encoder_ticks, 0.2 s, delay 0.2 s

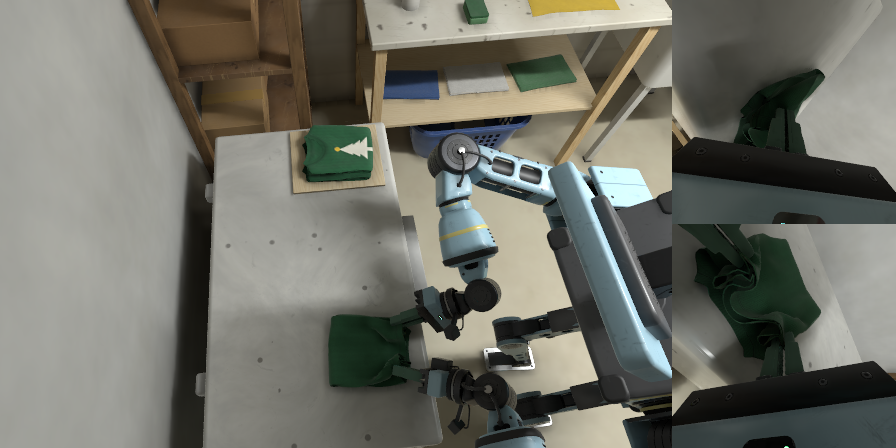R joints 139 25 -109 128 -147 86 39, 548 -61 886, 86 6 -51, 50 -31 81, 5. L joints 132 38 -102 128 29 -62 17, 560 51 894, 78 -38 -50, 58 14 80, 2. Torso joints 283. Base. Camera 691 236 1940, -2 -48 -88, -100 9 -3
3629,2331,807,3499,380,3026,2491,5,3550,2479,888,3501,2375,1344,2245,2,283,0,0,2048

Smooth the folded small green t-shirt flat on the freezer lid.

3625,2342,784,3510,363,3017,2471,7,3540,2503,861,3513,2340,1362,2233,0,289,0,0,2048
